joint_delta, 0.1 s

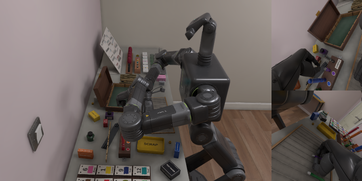R joints 40 60 -76 128 78 -47 -37, 225 -120 4, -7 5 -100, -6 100 5, 4, tips 18 33 106, 18 61 108, 7 43 74, -10 40 66, -22 39 60. L joints 79 15 -88 116 44 -85 70, 384 -63 146, 1 7 -100, -87 49 2, 0, tips 15 -41 124, 18 -53 126, 7 -44 68, -10 -42 60, -22 -40 55. Torso joints 313. Base. Camera 310 999 980, 1 -83 -56, -100 -2 2

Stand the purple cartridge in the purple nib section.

R498499499498499502498496t500504500i501496500m500500500r500500500l500500500 Lt500497499i500503499m500500500r500500499l500500500
